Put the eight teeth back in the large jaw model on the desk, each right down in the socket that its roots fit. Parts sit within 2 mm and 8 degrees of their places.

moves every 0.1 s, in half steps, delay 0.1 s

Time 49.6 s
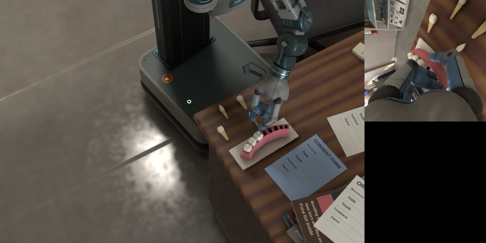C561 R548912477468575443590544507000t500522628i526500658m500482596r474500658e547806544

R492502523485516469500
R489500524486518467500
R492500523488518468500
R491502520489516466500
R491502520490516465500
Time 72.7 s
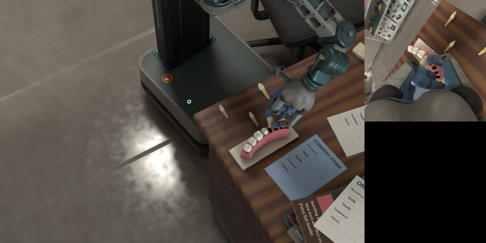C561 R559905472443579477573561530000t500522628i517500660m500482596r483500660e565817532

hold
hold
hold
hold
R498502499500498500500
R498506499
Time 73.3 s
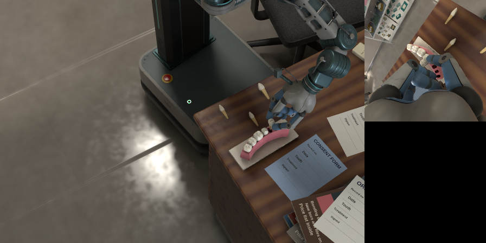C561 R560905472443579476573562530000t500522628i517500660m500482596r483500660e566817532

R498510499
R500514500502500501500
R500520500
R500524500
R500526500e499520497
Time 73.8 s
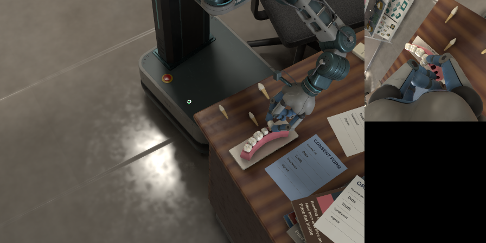C561 R559909472443579476572562531000t500522628i517500660m500482596r483500660e566820531

R500526500
R500522500
R503518499
R500512500
R500508500
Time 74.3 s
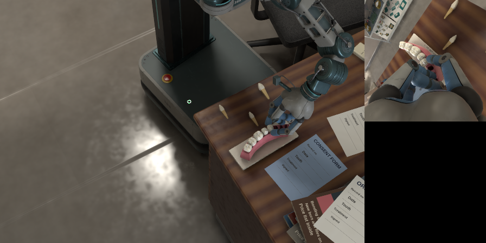C561 R560915472443579476572562531000t500522628i517500660m500482596r483500660e567823530

R500504500
hold
hold
Ri508500501r492500501
Ri507500500r493500500
hold
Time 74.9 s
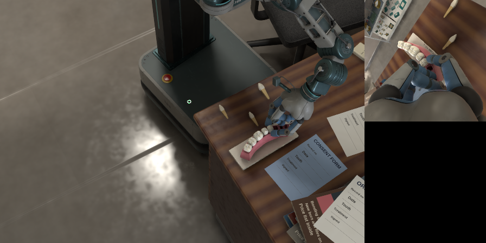C561 R560916472443579476572562531000t500522628i520500660m500482596r480500660e567824530

Ri504500499r496500499
Ri501500499r499500499
Ri500500499r500500499
Ri500500499r500500499
Ri500500499r500500499
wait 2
R502490501495502497500
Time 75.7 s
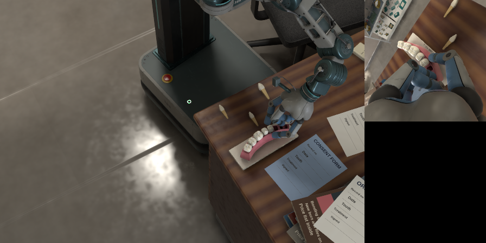C561 R560916472443579476572562531000t500522628i524500658m500482596r476500658e567824530

R503480504489506494500
R503478515482508490500
R503486529475512487500
R501492537471514482500
R500496538472516480500
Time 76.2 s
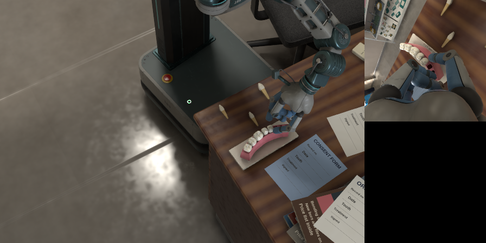C561 R561912477449579466581558513000t500522628i524500658m500482596r476500658e561817537

R498498538473516478500e464480542
R498500538474516477500e461482542
R496500537476516473500
R495500534477516471500
R496502532477516471500
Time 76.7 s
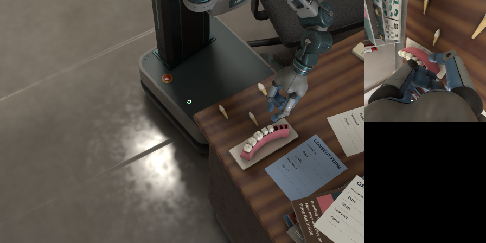C561 R560912486461579454592538489000t500522628i524500658m500482596r476500658e551811548

R493502533480516471500
R494502531482516470500
R494502531483516468500
R494502531486516467500
R494502531489516466500
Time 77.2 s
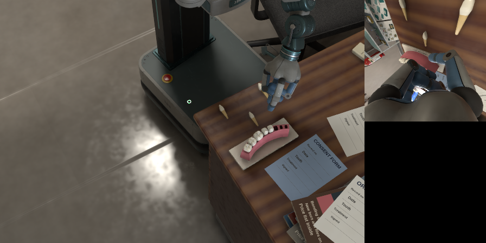C561 R559913493474579445595512472000t500522628i524500658m500482596r476500658e542806557

R493502530490516465500
R493504530491516466500
R493504530494516465500
R494504528495516463500
R494504528497516464500
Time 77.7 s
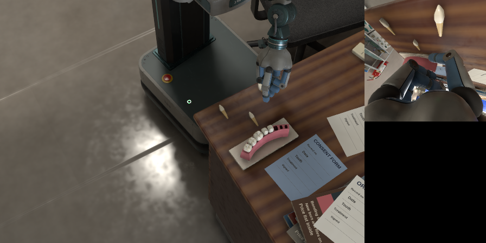C561 R558913501491580441588479458000t500522628i524500658m500482596r476500658e533803564

R493504530499516463500e474482515
R493506530503516465500e481478506
R493506530506516464500e483482502
R492508532506516464500e480486507
R489510533507516465500
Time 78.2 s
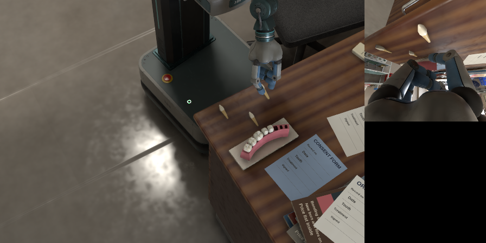C561 R557915509509581442569453446000t500522628i524500658m500482596r476500658e528798567

R489512533510516465500
R490514531512516466500
R490516527513514473500e475502504
R490518522511510479500
R494520515509508484500
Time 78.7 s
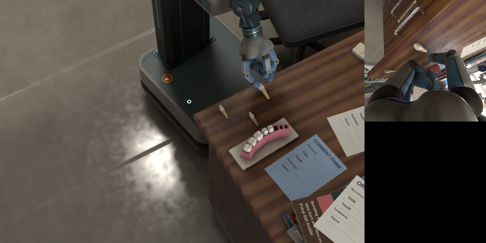C561 R554919518525581447544442432000t500522628i524500658m500482596r476500658e522799569

R496518507506504489500
R498512504503502495500
hold
R500500500
hold
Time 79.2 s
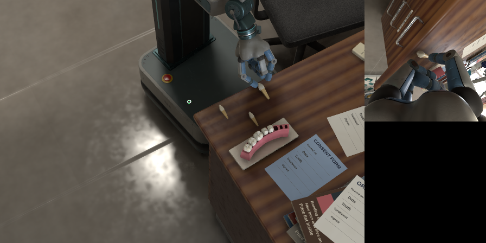C561 R554922519528581449539441429000t500522628i524500658m500482596r476500658e522800567

hold
R500506500
R502514501
R503520499
R502524501500502500500
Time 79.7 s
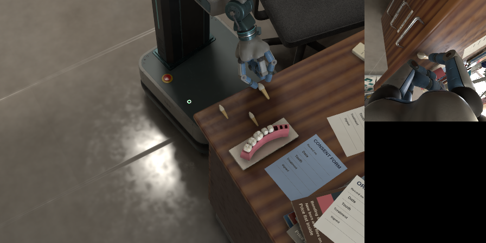C561 R554924519528581449539441429000t500522628i524500658m500482596r476500658e524802566

R500524500
R500520500
R500514500
R500508500
R500504500
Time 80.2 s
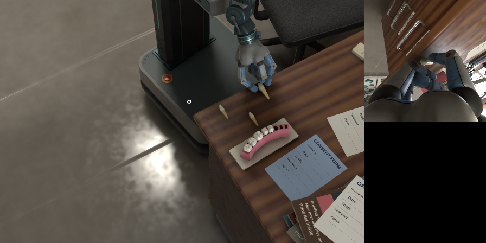C561 R554929519528581448538441429000t500522628i524500658m500482596r476500658e528806565

hold
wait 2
Ri493500501r507500501
hold
Ri493500500r507500500
Ri494500499r506500499
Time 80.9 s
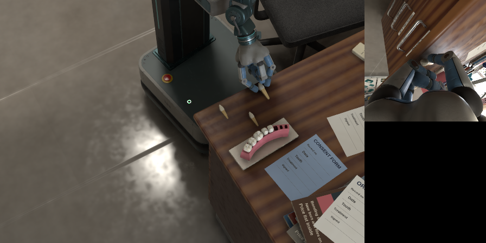C561 R554929519528581448538441429000t500522628i519500659m500482596r481500659e528806565

hold
Ri494500498r506500498
Ri491500497r509500497
Ri489500495r511500495
Ri487500494r512500494
Ri487500493
Ri486500493r512500494
hold
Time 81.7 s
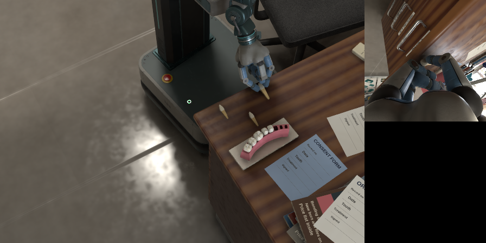C561 R554929519528581448538441429000t500522628i516500659m500482596r484500659e528806565

hold
R500492500
R500484500
R500474500
R500470500
R502472501
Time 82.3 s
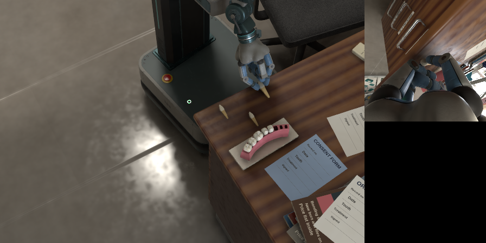C561 R554925519528581448538441429000t500522628i515500659m500482596r484500659e525802566

R502480501
R500490500
hold
hold
hold
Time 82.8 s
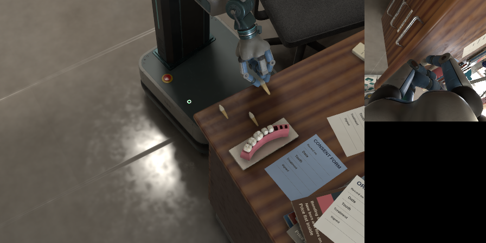C561 R554922519528581448538441429000t500522628i515500659m500482596r484500659e523800568

R502488496497498505500
R504476493493496510500
R507472488489492517500
R510472482487490525500
R512472477486488531500
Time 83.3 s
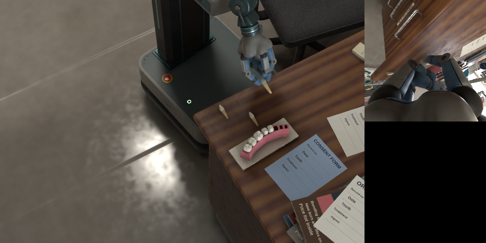C561 R555916516521580444549442435000t500522628i515500659m500482596r484500659e523798570

R512476474486488534500
R513478473488488534500
R511482472490488535500
R513482473492488536500
R513484473493488537500
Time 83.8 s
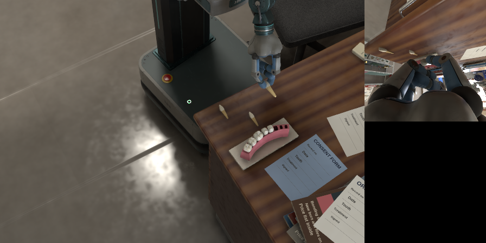C561 R558910509503578437573455448000t500522628i515500659m500482596r484500659e530798569

R511486472498488538500
R511488472500490538500
R510488473501490537500
R510490473503490536500
R508490473505490537500
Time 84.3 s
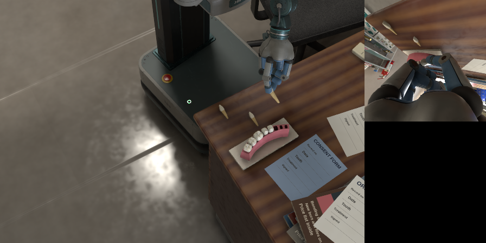C561 R560907502484576437588483456000t500522628i515500659m500482596r484500659e540800564

R509490471508490536500
R510490473509490537500
R508490473512490536500
R509492471515492535500
R509492471516492534500
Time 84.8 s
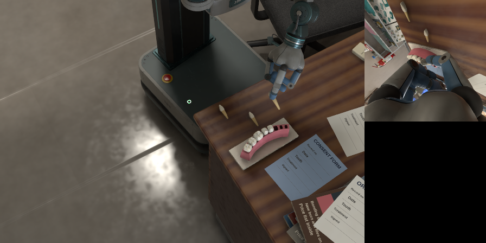C561 R562904494464574443592517465000t500522628i515500659m500482596r484500659e551804557

R509492471517492532500
R509492471519492531500
R507494470522492530500
R507494470525492530500
R508492468526492528500
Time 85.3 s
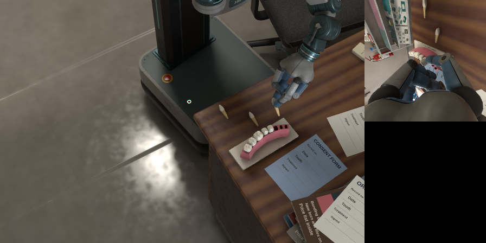C561 R563902487447571454585548478000t500522628i515500659m500482596r484500659e563809548

R508494468527492526500
R507496467528492524500
R506494464529492522500
R507494463531494522500
R507498463530494521500
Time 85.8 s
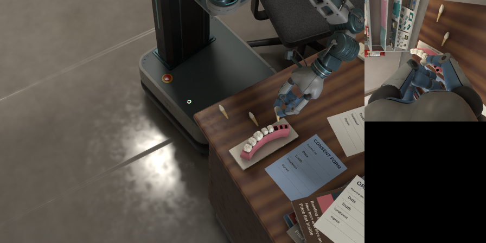C561 R565901478435569470573568500000t500522628i515500659m500482595r484500659e576817537

R502504467527494517500
R498508474525494513500
R497512485516496509500
R498516495509498505500
R497512501504498502500
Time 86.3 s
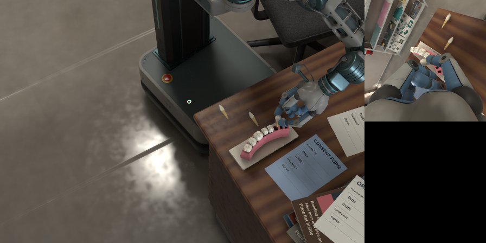C561 R565903473429567480565574516000t500522628i515500659m500482595r484500659e585827530

hold
hold
hold
R503500499e506496501
R503504499499500502500e512498502
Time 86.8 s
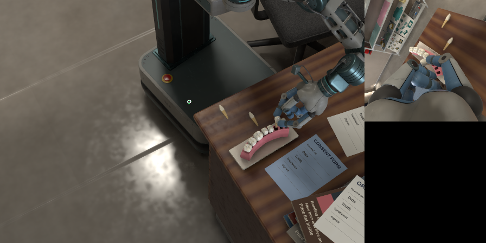C561 R565904473429567480565574517000t500522628i515500659m500482595r484500659e586827530

R502508501e511500501
R500514500e506500501
R500518500
R500522500
R500524500
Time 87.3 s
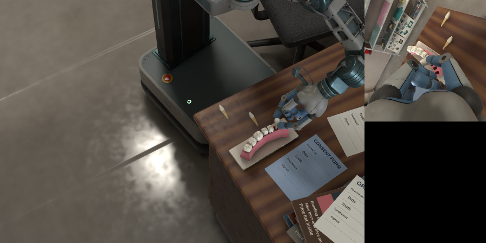C561 R565908473428566480564575516000t500522628i515500659m500482595r484500659e588828530

R500524500
R500524500
R500522500
R500520500
R500516500
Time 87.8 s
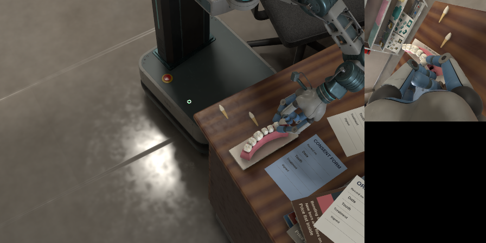C561 R565914473428566480564575516000t500522628i515500659m500482595r484500659e588831529

R500512500
R500508500
hold
hold
hold
